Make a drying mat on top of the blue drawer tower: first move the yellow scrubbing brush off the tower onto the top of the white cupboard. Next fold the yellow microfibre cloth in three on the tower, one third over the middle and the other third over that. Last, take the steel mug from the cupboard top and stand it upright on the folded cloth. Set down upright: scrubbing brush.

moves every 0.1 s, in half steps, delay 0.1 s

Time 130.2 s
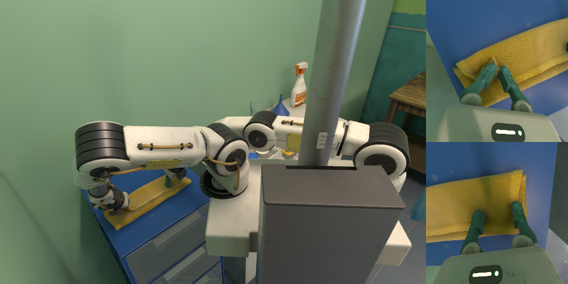C536 R449684440478595522570500571048e526602400 L409680410494583556599500511003e444573348

L502498500500500500531
hold
hold
hold
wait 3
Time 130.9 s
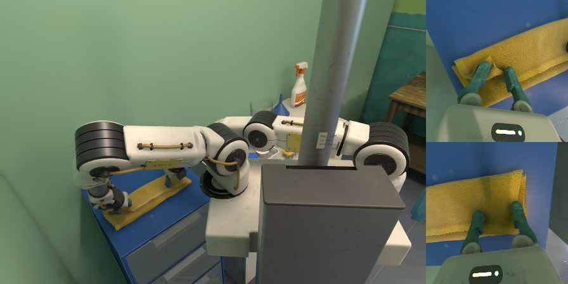C536 R449684440478595522570500571048e526602400 L409680410494583556599500511034e444573348

hold
L502498498
L500494490
L497488481e505486505
L495480469496494501500e510470512
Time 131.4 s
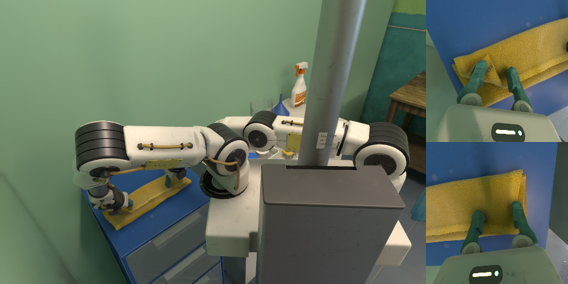C536 R449684440478595522570500571048e526602400 L409680410494583556599500511034e444573348

L497472461490488498500
L498464455484480497500
L500460457481474495500
L498458465479472494500
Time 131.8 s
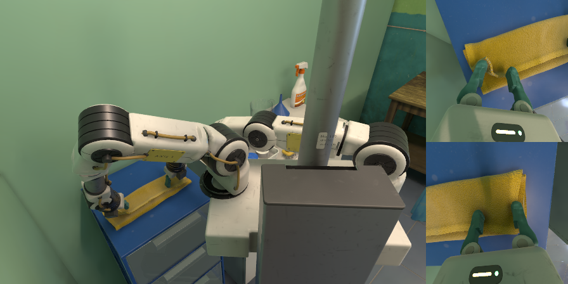C536 R449684440478595522570500571048e526602400 L408674401490587549598500521034e449561353

L496458475479470492500
L493458482479472492500
L496464489481476493500
L495472493487482496500
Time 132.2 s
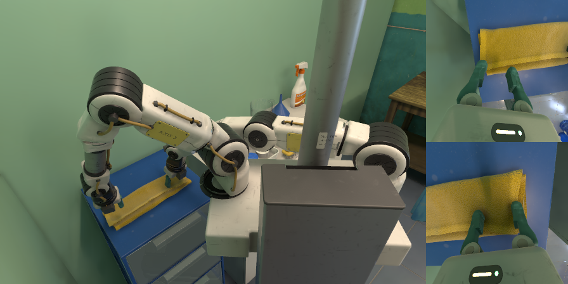C536 R449684440478595522570500571048e526602400 L406666396486593534592499539034e454550366

L498482498492488499500
L500490498496494499500
hold
hold
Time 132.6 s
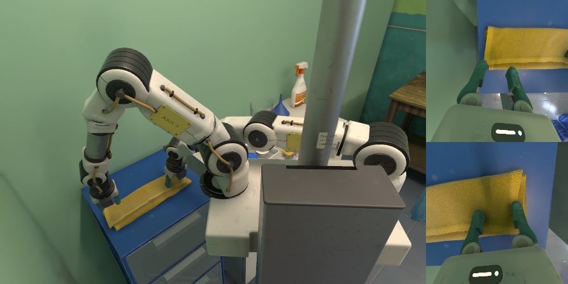C536 R449684440478595522570500571048e526602400 L406663395485595528589500546034e456548370

hold
hold
hold
L502500498
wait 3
R504488499 L510500512500504500538
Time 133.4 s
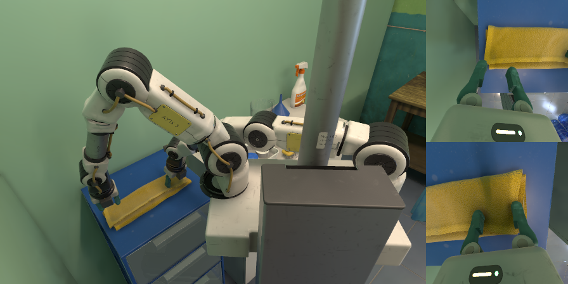C536 R449684440478595522570500571048e526602400 L406663395485595528589500546034e456548370

R504472499 L518500526500508498500
R512448500 L534500549502512498500
R526430503 L548500570504518499500
R554428506500504500500 L559502588506522501500
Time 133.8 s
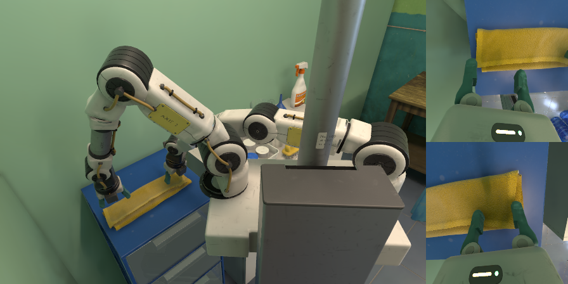C536 R451676440478595522570500571048e527591400 L411663404488595530592499539072e456547372

R584438507498508500500 L566502597506524499500
R606452511498508500500 L568502599506526499500
R615460515496508497500 L569502602506526499500
R617468515496510497500 L572504598506526499500
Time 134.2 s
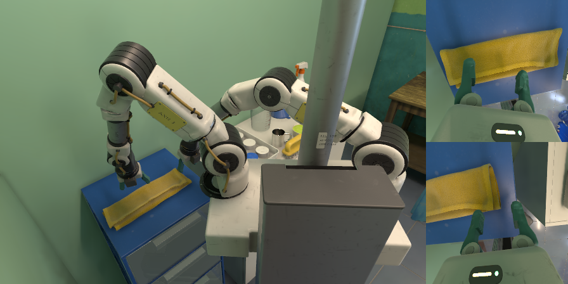C536 R466666442478595522573501568048e533573401 L423664421494594534597497525072e456547376

R619470515496510497500 L574504597507526497500
R617472515498510498500 L577504591507526497500
R617472517498508498500 L579502589506526499500
R617472517498510498500 L582502586506526499500
